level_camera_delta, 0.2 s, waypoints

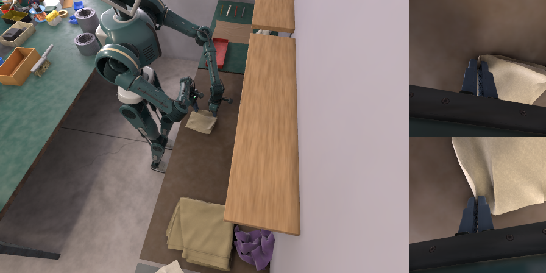R -52 1130 906, 26 95 -16, -34 -7 -94, 4. L 64 1133 866, -2 100 -6, -34 -6 -94, 5. Base. Camera 1929, 0 85 53, 100 0 0

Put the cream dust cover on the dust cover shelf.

R499503497500500501499 L499502497500500500498 B500500500
